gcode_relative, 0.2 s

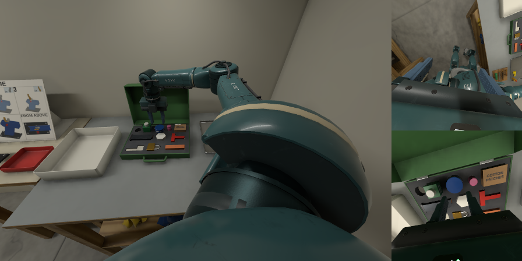R 511 -464 104, 2 0 -100, -85 -52 -1, 44. L 310 169 563, 0 0 -100, 0 -100 0, 110. Base. Head -60 41. Camera 71 -73 519, 38 -66 -65, -87 -50 0

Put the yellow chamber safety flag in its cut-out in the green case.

T1 G91 G1 X-45.9 Y-15.6 Z-4.5 A0.0 B0.0 C0.0 S40.6
